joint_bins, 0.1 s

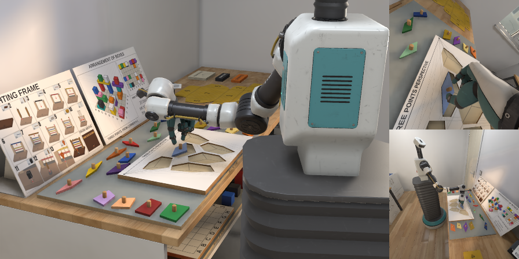R joints 17 37 72 0 -105 106, 354 -607 929, -1 -1 -100, -54 -84 1, 17, tips 16 24 124, 15 69 125, 6 44 67, -10 40 61, -22 40 55. Torso joints 452. Base. Camera 175 1031 1567, 7 -94 -34, -100 -8 0

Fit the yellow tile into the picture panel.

128 124 133 122 136 111 45 128 128 128 128 128 128 128 128 128 128 128 128 127 128 129 128 128 128 128
